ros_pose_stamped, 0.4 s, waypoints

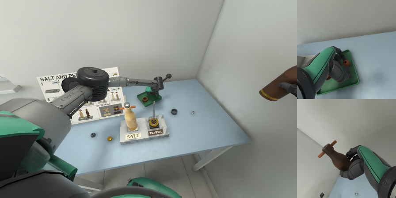R 486 -268 352, 70 70 -14, 71 -70 0, 47, tips 15 14 124, 21 76 126, 5 76 126, -12 73 122, -28 90 109. L 664 212 17, 21 -12 -97, -50 -87 0, 11, tips 17 -28 107, 18 -64 107, 6 -45 62, -10 -43 56, -22 -42 51. Base. Head 21 40. Camera 112 31 531, 66 28 -70, 36 -93 -3
right_pose: {position: {x: 0.4860, y: -0.2682, z: 0.3521}, orientation: {x: -0.697, y: -0.292, z: -0.605, w: 0.252}}
right_gripper: {position: 0.0466}
right_thumb: {thumb_x: 0.0149, thumb_y: 0.0140, thumb_z: 0.1245}
right_index: {index_x: 0.0207, index_y: 0.0756, index_z: 0.1256}
right_middle: {middle_x: 0.0046, middle_y: 0.0756, middle_z: 0.1255}
right_ring: {ring_x: -0.0124, ring_y: 0.0733, ring_z: 0.1217}
right_little: {little_x: -0.0279, little_y: 0.0901, little_z: 0.1090}
left_pose: {position: {x: 0.6641, y: 0.2116, z: 0.0166}, orientation: {x: 0.958, y: -0.256, z: 0.121, w: 0.032}}
left_gripper: {position: 0.0111}
left_thumb: {thumb_x: 0.0171, thumb_y: -0.0285, thumb_z: 0.1065}
left_index: {index_x: 0.0176, index_y: -0.0641, index_z: 0.1074}
left_middle: {middle_x: 0.0063, middle_y: -0.0451, middle_z: 0.0623}
left_ring: {ring_x: -0.0101, ring_y: -0.0431, ring_z: 0.0561}
left_little: {little_x: -0.0220, little_y: -0.0420, little_z: 0.0513}
base: {forward: 0.0000, left: 0.0000, turn_left: 0.000}
head: {pan: 0.373, tilt: 0.701}

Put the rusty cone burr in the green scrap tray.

right_pose: {position: {x: 0.4858, y: -0.2682, z: 0.3522}, orientation: {x: -0.697, y: -0.292, z: -0.605, w: 0.252}}
right_gripper: {position: 0.0317}
right_thumb: {thumb_x: 0.0160, thumb_y: 0.0320, thumb_z: 0.1217}
right_index: {index_x: 0.0204, index_y: 0.0650, index_z: 0.1240}
right_middle: {middle_x: 0.0041, middle_y: 0.0707, middle_z: 0.1240}
right_ring: {ring_x: -0.0127, ring_y: 0.0700, ring_z: 0.1213}
right_little: {little_x: -0.0278, little_y: 0.0902, little_z: 0.1090}
left_pose: {position: {x: 0.6639, y: 0.2118, z: 0.0059}, orientation: {x: 0.959, y: -0.256, z: 0.120, w: 0.032}}
left_gripper: {position: 0.0000}
left_thumb: {thumb_x: 0.0170, thumb_y: -0.0323, thumb_z: 0.1046}
left_index: {index_x: 0.0186, index_y: -0.0584, index_z: 0.1050}
left_middle: {middle_x: 0.0063, middle_y: -0.0451, middle_z: 0.0622}
left_ring: {ring_x: -0.0103, ring_y: -0.0427, ring_z: 0.0561}
left_little: {little_x: -0.0214, little_y: -0.0415, little_z: 0.0518}
head: {pan: 0.372, tilt: 0.701}
